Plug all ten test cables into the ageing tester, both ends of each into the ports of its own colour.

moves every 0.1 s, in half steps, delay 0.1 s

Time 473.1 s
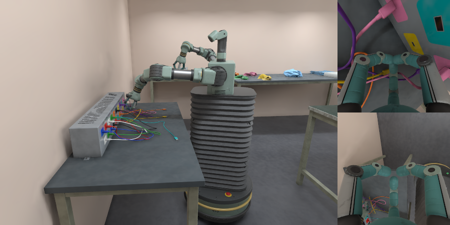C518 R520558747468593521577538449013t500486632i512507632m487508633e599523765 L426615629457590500410457499000t500506636i506495637m494495637e485540571

L500498498t500478479i473517469m526516470
Lt500478479i472517467m527517468
hold
Lt500478480
L501496496
hold
L501494496
L502492498
L502490498
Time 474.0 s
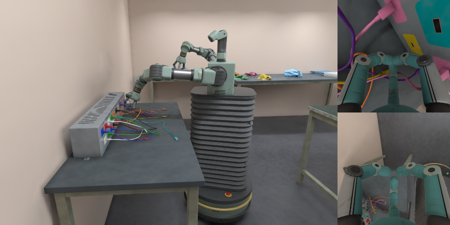C518 R520558747468593521577538449013t500486632i512507632m487508633e599523765 L425615629457591500409457499000t500504634i505496635m495496635e485540571

L502488498
L501486496
L499486496
L499488496
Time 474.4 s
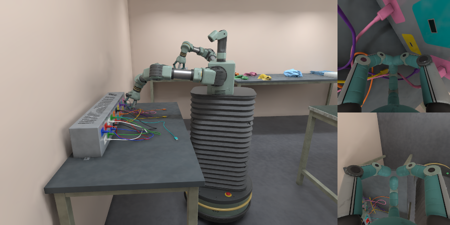C518 R520558747468593521577538449013t500486632i512507632m487508633e599523765 L425613629457591500409457499000t500504634i505496635m495496635e485539570

hold
hold
hold
hold
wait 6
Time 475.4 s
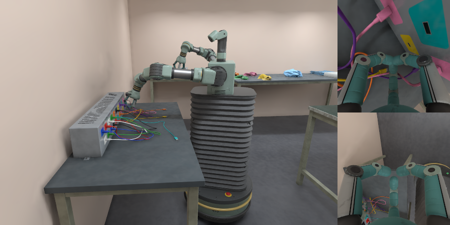C518 R520558747468593521577538449013t500486632i512507632m487508633e599523765 L425612629457591500410457499000t500504634i505496635m495496635e485539570

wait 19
L520488497500504498500t500479481i474517470m526516471
L536478499499510496500t500489488i483511481m516510482
L546472500501520492500t500505496i501501493m500501493
L544476498500532488500t500515500i511495498m490495498
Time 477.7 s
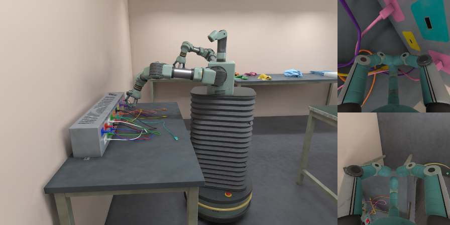C518 R520558747468593521577538449013t500486632i512507632m487508633e599523765 L428611629459591501409459502000t500505634i505496634m495496634e485537569

L542482498498540486500t500513501i511494499m489494500
L542486498498544486500t500510502
L542490500496546484500m495497501
L540492498496546484500t500501499
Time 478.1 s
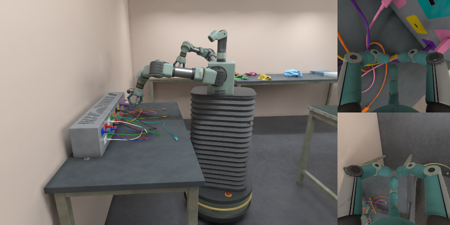C518 R520558747468593521577538449013t500486632i512507632m487508633e599523765 L436608629467594508409466523020t500518633i515491632m484491633e486535564

L538494499494544485500
L536496497494544487500
L532496498494544487500
L528498498492544487500
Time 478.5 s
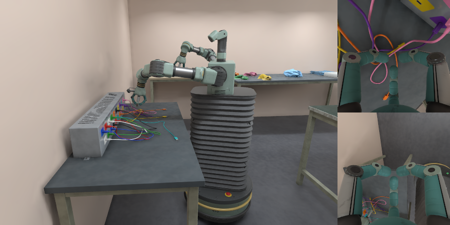C518 R520558747468593521577538449013t500486632i512507632m487508633e599523765 L443607629479597513417476551022t500519632i516490632m483490633e487533560

L524498499490544487500
L522498499490544489500
L520498499490544489500
L516498498490542489500
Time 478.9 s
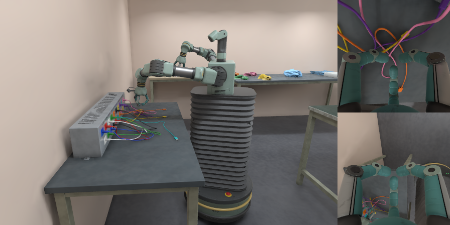C518 R520558747468593521577538449013t500486632i512507632m487508633e599523765 L447608629490599511432485572022t500519632i516490633m483490633e486533562

L510498499493530493500
L506498499495516497500
hold
hold
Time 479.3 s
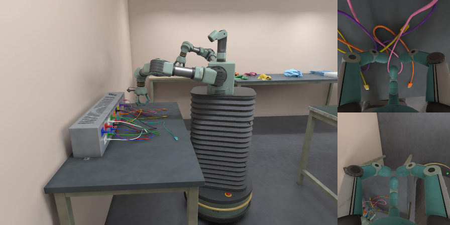C518 R520558747468593521577538449013t500486632i512507632m487508633e599523765 L448608630494599509442490581022t500519632i516490633m483490633e486532565

hold
L493504493
L486510490
L480520487500498500500
L478524487
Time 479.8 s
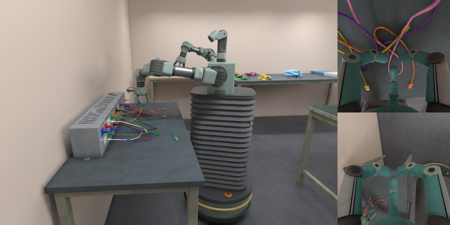C518 R520558747468593521577538449013t500486632i512507632m487508633e599523765 L447609629494599509442490581022t500519632i516490633m483490633e486534565

L482528488
L489526491500498500500
L495522495
L500516498t500496500i497502500m504502500
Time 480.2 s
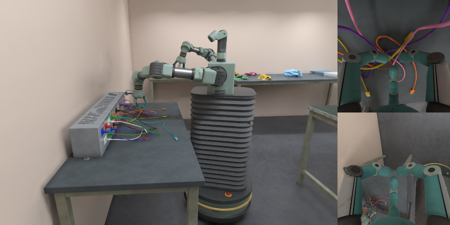C518 R520558747468593521577538449013t500486632i512507632m487508633e599523765 L443614627494599508441490580022t500519632i516490633m483490633e485537566

L504510497t500495500i496503500m504503500
L503506495t500495500m504503500
L503502494t500496500i496503500m505503500
L503500494t500496500i496502500m505502500
